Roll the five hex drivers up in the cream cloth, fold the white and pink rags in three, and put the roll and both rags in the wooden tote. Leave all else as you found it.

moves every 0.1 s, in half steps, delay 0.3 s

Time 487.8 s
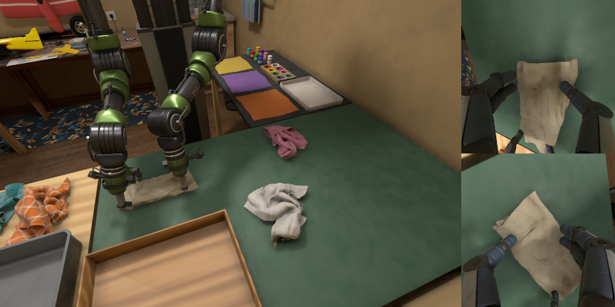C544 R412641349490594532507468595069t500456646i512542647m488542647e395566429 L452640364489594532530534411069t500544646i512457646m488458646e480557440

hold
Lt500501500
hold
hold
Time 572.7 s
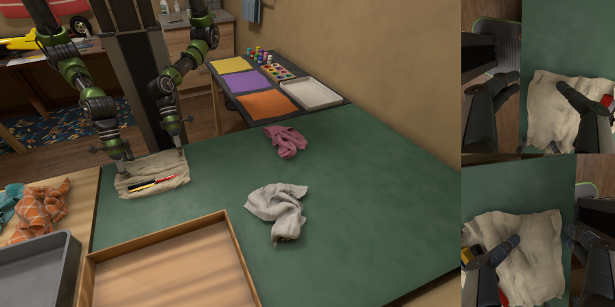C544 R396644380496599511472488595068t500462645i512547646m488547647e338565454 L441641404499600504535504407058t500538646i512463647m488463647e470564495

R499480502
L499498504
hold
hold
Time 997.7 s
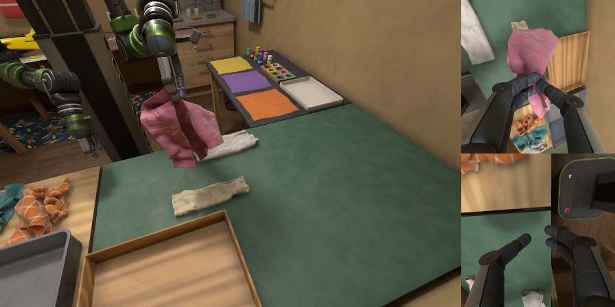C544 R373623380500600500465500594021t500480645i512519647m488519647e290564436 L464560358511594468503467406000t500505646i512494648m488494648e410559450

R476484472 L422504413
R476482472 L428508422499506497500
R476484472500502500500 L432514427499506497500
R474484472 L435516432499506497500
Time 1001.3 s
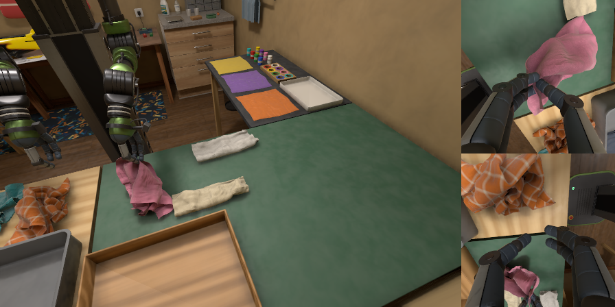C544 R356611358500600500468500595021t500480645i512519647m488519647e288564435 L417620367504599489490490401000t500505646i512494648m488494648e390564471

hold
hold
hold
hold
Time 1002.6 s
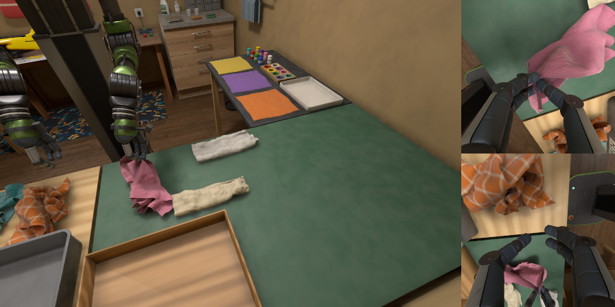C544 R356611358500600500468500595021t500480645i512519647m488519647e288564435 L416625373503600492488493401000t500505646i512494648m488494648e388564476

L486510514502502501500
L479518524506504502500
L472522531508506503500
L468526535510506501500
L466528537510506501500
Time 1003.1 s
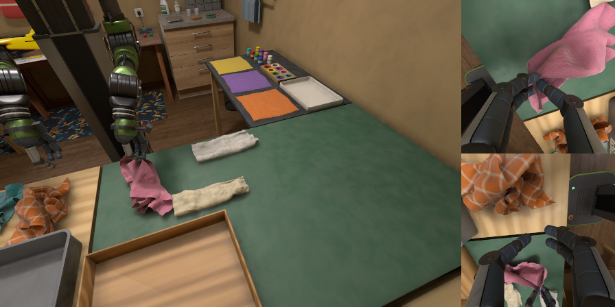C544 R356611358500600500468500595021t500480645i512519647m488519647e288564435 L415625374503600492488493401000t500505646i512494648m488494648e388564477

L468528535509506503500
L472526532508506503500
L475524529506504502500
L478524526504504501500
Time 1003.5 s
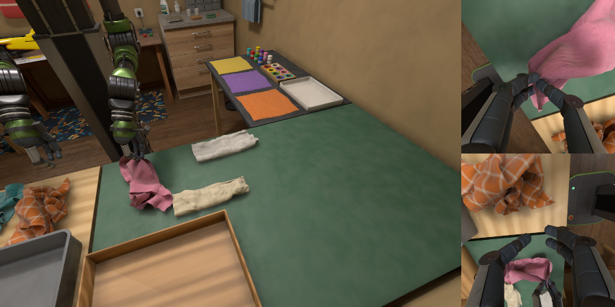C544 R356611358500600500468500595021t500480645i512519647m488519647e288564435 L410629379501600497485498401000t500505646i512494648m488494648e387564480

L479524524504504501500
L481522523504504501500
L484518520504504501500
L488514517
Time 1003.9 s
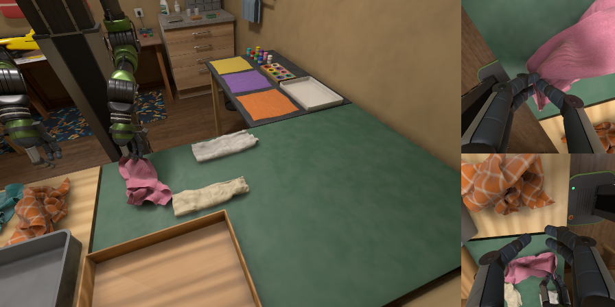C544 R356611358500600500468500595021t500480645i512519647m488519647e288564435 L406634384500600501482501402000t500505646i512494648m488494648e387564483

hold
L495504507
hold
hold
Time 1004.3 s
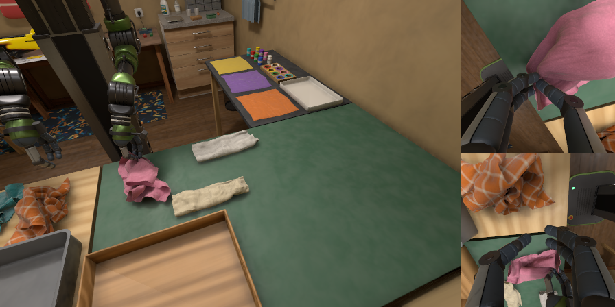C544 R356611358500600500468500595021t500480645i512519647m488519647e288564435 L403637387499600503480503402000t500505646i512494648m488494648e386564485

hold
Lt500471481i500524487
Lt500482488i500514492m500514492
Lt500504496i500495497m500495497
Lt500518499i500482499m500487499
Lt500522500i500479500m500479500
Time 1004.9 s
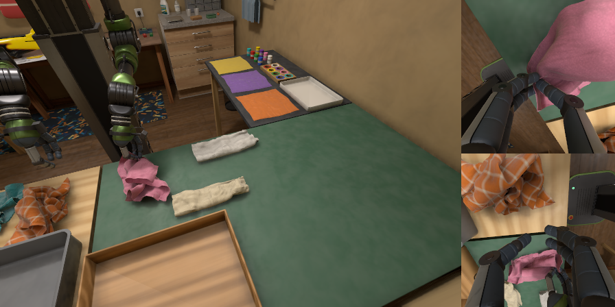C544 R356611358500600500468500595021t500480645i512519647m488519647e288564435 L403638388499600503480503402000t500505646i512494648m488494648e386564485

Lt500520502m500482501
Lt500509500i500493500m500490500
Lt500502500m500497500
hold
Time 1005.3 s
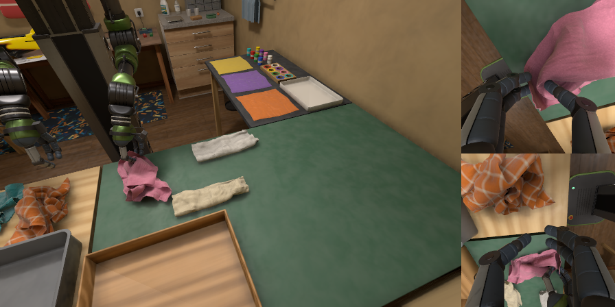C544 R356611358500600500468500595021t500480645i512519647m488519647e288564435 L403638388499600503480503402026t500522645i512478646m488480646e386564485

hold
Lt500496499i500503499m500503499
Lt500493498i500506499m500506499
Lt500493498i500506499
hold
Lt500499500i500502500
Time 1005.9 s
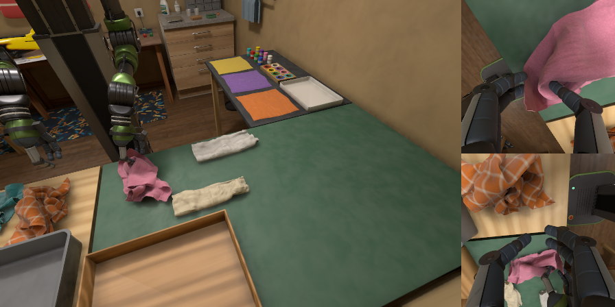C544 R356611358500600500468500595021t500480645i512519647m488519647e288564435 L403638388499600503480503402033t500525645i512475646m488475646e386564485

Lt500507502i500495501m500495501
hold
L499492502
L499482502t500502501
L499470502
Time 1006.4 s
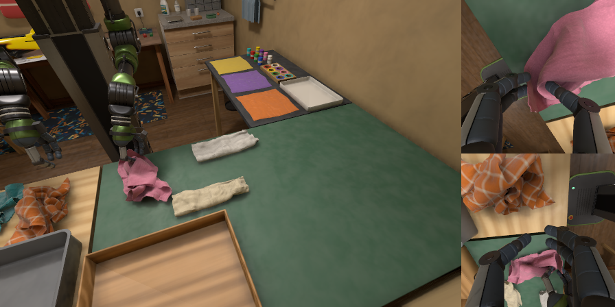C544 R356611358500600500468500595021t500480645i512519647m488519647e288564435 L403638388499600503480503402025t500521644i512480646m488479646e386564485

L499460502
L499454502
L499452502
L502458501
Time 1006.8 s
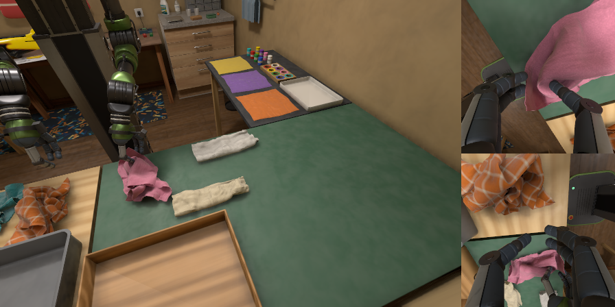C544 R356611358500600500468500595021t500480645i512519647m488519647e288564435 L403636388499600503480503402035t500527646i512475646m488475646e386564486

L502466501
hold
L499488502
hold
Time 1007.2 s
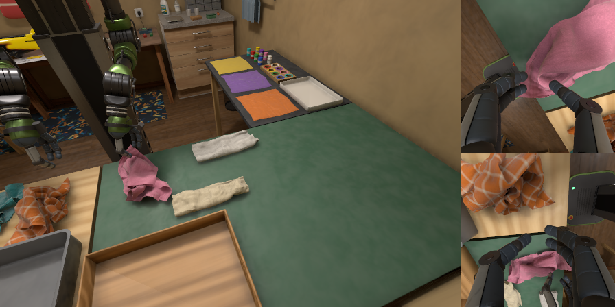C544 R356611358500600500468500595021t500480645i512519647m488519647e288564435 L403628388499600503480503402035t500527646i512475646m488475646e386564487

hold
hold
hold
hold
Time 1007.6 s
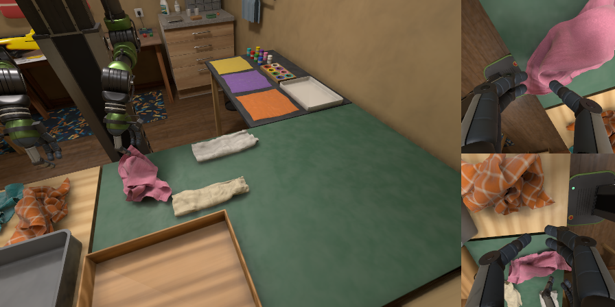C544 R356611358500600500468500595021t500480645i512519647m488519647e288564435 L403626388499600503480503402035t500527646i512475646m488475646e386564487

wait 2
R507500498t500497500i500502500m500502500 L504494495t500498500i500501500m500501500
R515502493500502500500 L513488488t500492498i500505499m500505499
R528504487500504500500 L524480474498498499500t500496500i500503500m500503500
R538506482500508500500 L531474466496496499500t500493498i500505499m500505499
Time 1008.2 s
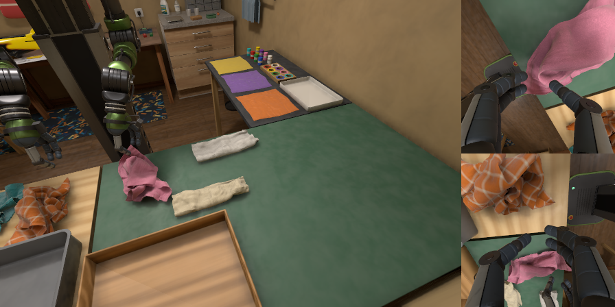C544 R356611358500600500468500595021t500480645i512519647m488519647e288564435 L403626388499600503480503402035t500527646i512475646m488475646e386564487

R544506477500508500500 L535472461496496499500t500486495i500511497m500511497
R546506478498508499500 L537470460496496499500t500497500i500501500m500502500
R546504478498508499500 L541474455496496499500t500505502i500498501m500498501
R548506479498508499500 L545478450496496499500i500495502m500495502
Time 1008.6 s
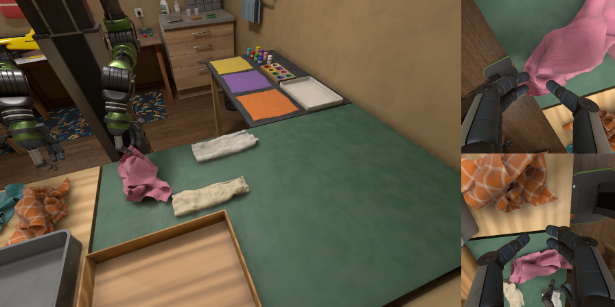C544 R360612356500600500470500595026t500478645i512520647m488521647e292564432 L406623384500600502481502402026t500521645i512479646m488478646e386564483

R550506477500508500500 L547488445498494499500
R556508479500508500500 L552494438
R562510480500508500500 L555498435500494500500
R566512481500508500500 L556500433500494500500
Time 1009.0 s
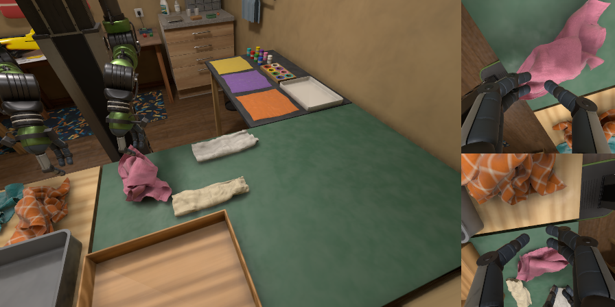C544 R368613353500600500475500597026t500478645i512521647m488521647e298563426 L413619377500600501483501401023t500520645i512480646m488480646e388564476

R569512480500508500500 L557500433498494499500
R568512482498508499500 L556500433498494499500
R568512482499508497500 L557500433499494497500
R568512482499508497500 L556498433501494498500
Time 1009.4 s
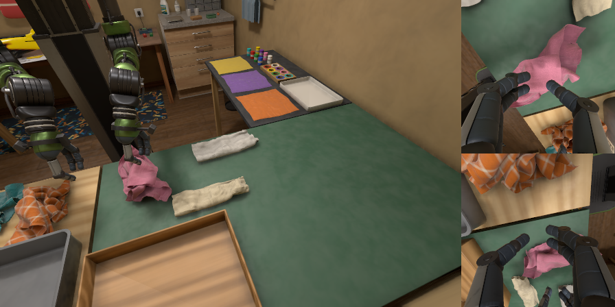C544 R378615349500600500479500598026t500478645i512521647m488521647e307560420 L422619366500600501486501401025t500522645i512480646m488479646e393564464

R571512480501508498500 L556498433501494498500
R568512482500508500500 L555498435500494500500
R559510483500508500500 L547500445498494499500
R544508488 L537500456
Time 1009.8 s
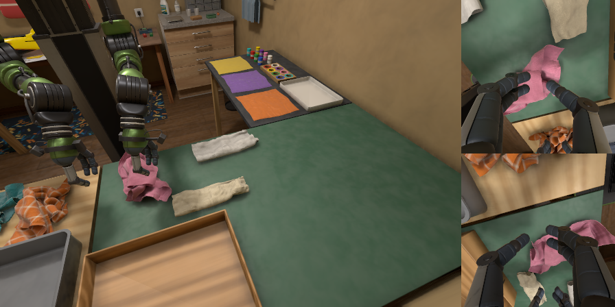C544 R389617345500600500484500599026t500478645i512521647m488521647e317556414 L432619355500600500490500401025t500522645i512479646m488479646e399561452

R525504494 L520498473
hold
hold
R497498501
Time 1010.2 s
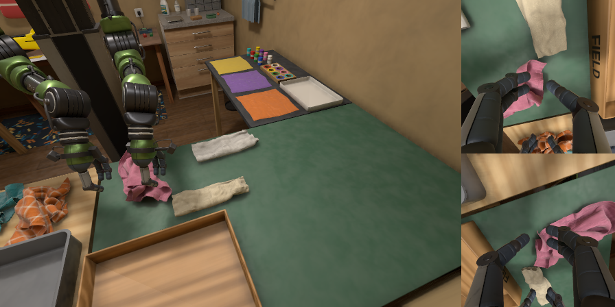C544 R400619342500600500488500599026t500478645i512521647m488521647e327549409 L440620345500600500493500400025t500522645i512479646m488479646e404557441

hold
hold
R497504501 L499504502
R497516501e503514497 L497516501e501516496
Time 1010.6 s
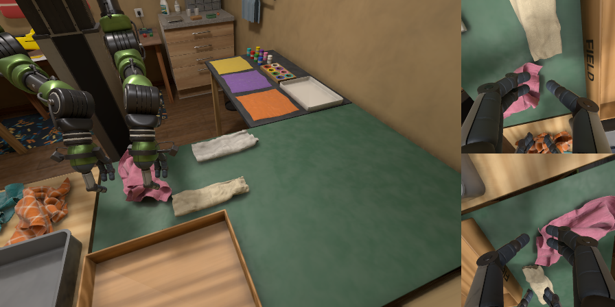C544 R401620342500600500488500599026t500478645i512521647m488521647e329548408 L441619343500600500493500400025t500522645i512479646m488479646e405556439

R497534501e503532497 L497534503e501534496
R497552501e503546497 L497550501e501548496
R497562501e504550495 L497562501e502552494
R497560501e503550497 L497560501e502552494
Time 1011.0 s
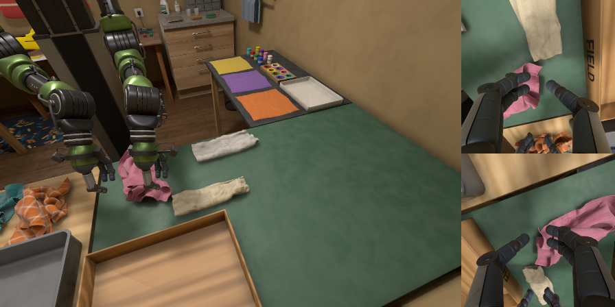C544 R401621342500600500488500599026t500478645i512521647m488521647e329548408 L442620343500600500493500400025t500522645i512479646m488479646e405557439

R497556501e503550497 L497556501e501552496
R497542501e501552498 L497542501500498500500e501552496
R497526501e500542500 L497526501e501542496
hold
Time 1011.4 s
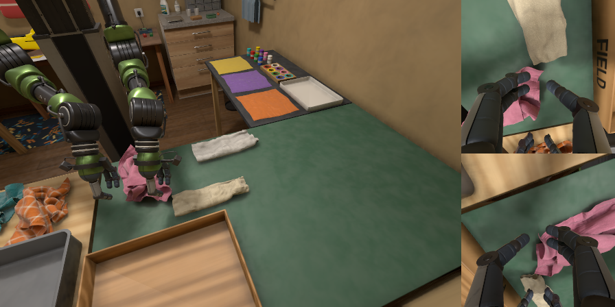C544 R401630342500600500488500599026t500478645i512521647m488521647e329556408 L441630343500600500493500400025t500522645i512479646m488479646e406565439

hold
hold
hold
R501500503500498500500t500504500i500495500m500495500 L497500501504504499500t500498500i500501500m500501500
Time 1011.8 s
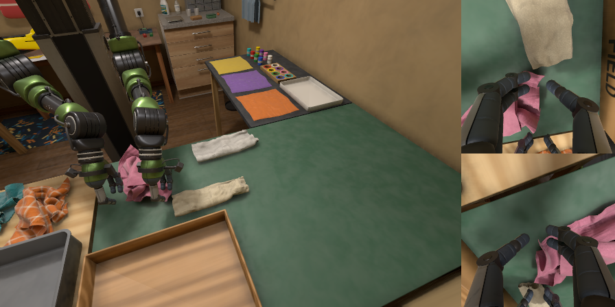C544 R401636342500600500488500599026t500478645i512521647m488521647e329564408 L441636343500600500494500400025t500522645i512479646m488479646e405572439

R508500503502496501500 L496500499510510497500t500495498i500503499m500504499
R514500503504490501500t500504500i500496500 L495500496518516496500t500498500i500501500m500501500
R518498502506486500500i500497499m500497499 L494500494524522493500t500501500
R522500504508484501500t500507498i500494498m500494498 L491502495528524493500i500499501
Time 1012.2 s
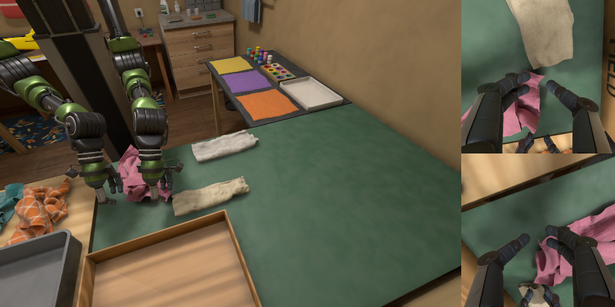C544 R402636342500600500488500599022t500479645i512519647m488519647e329564408 L441636343500600501493501400024t500521645i512480646m488480646e406572439

R521500505508482501500t500501500i500500499m500499500 L491502495530526494500
R523500506508482501500i500501501m500501501 L491502495530526494500
R521498505506482500500i500503501m500503501 L491502495530524494500
R520498505506484500500 L493502495525522494500
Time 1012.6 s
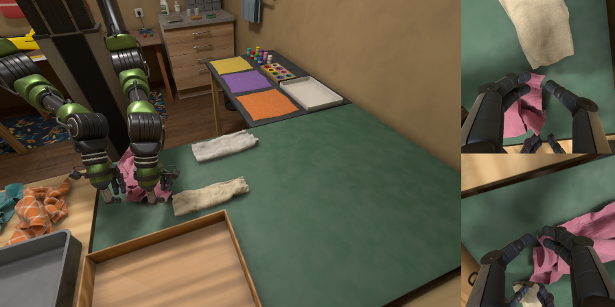C544 R405636342499600504480496598012t500485644i512513646m488514646e331562406 L441636343505599514482515403023t500521645i512480647m488481646e407569432

R514498503504488501500 L492500497520516497500
R508500503 L494500500511510498500
L496498501
hold
